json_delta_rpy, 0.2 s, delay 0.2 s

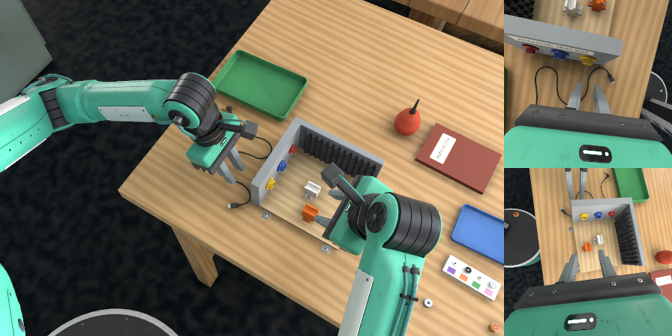R 646 87 142, -13 54 -83, 78 57 25, 40. L 533 261 42, 22 -27 -94, -79 -61 -1, 23. Camera 430 -153 883, 15 43 -89, 93 -37 -2

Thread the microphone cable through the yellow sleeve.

{"left": {"position": {"x": 1.2, "y": -3.2, "z": -9.8}, "rotation": {"roll": 1.1, "pitch": 0.7, "yaw": -0.4}, "grip": 0.16}}
